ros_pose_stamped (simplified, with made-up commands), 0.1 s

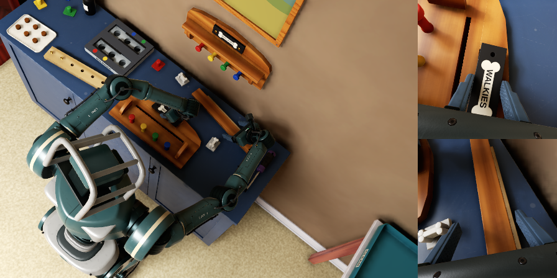R 652 -171 44, 11 67 -74, 99 -16 0, 87. L 523 97 47, 0 51 -86, 100 -5 -3, 42. Base. Camera -149 -333 1671, 39 12 -91, 61 -78 16
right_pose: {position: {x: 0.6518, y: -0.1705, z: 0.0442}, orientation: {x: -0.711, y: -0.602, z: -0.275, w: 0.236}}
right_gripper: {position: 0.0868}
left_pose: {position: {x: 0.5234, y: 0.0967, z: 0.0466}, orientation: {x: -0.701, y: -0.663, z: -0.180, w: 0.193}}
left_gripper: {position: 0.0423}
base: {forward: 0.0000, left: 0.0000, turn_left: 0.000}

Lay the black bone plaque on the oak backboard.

right_pose: {position: {x: 0.6519, y: -0.1706, z: 0.0442}, orientation: {x: -0.711, y: -0.602, z: -0.276, w: 0.236}}
left_pose: {position: {x: 0.5220, y: 0.0965, z: 0.0424}, orientation: {x: -0.678, y: -0.681, z: -0.192, w: 0.197}}
left_gripper: {position: 0.0323}
base: {forward: 0.0001, left: 0.0000, turn_left: 0.000}
